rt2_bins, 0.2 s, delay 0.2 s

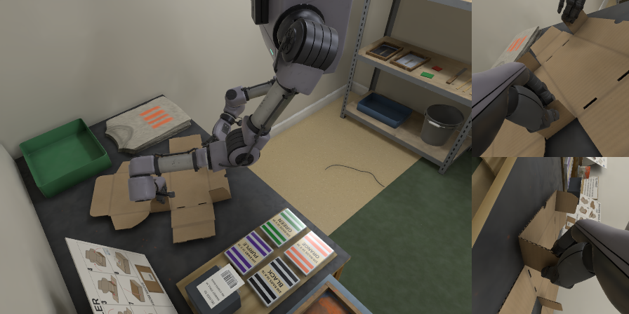R 302 -113 54, 78 4 -62, -3 100 2, 0, tips 15 40 124, 21 52 125, 5 51 125, -11 49 121, -28 48 109. L 488 121 65, 2 -3 -100, 10 99 -3, 0, tips 15 -40 123, 21 -53 125, 5 -52 125, -11 -50 121, -28 -48 109. Base. Camera 288 878 978, -7 -71 -70, -99 15 -6

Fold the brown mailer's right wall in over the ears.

0 133 128 128 128 153 128 255 128 128 128 128 128 128 128 128 128 128 128 128 128 128 128 122 127 128 131 104 116 255 128 128 128 128 128 128 128 128 128 128 128 128 128 128 128 128 128 128
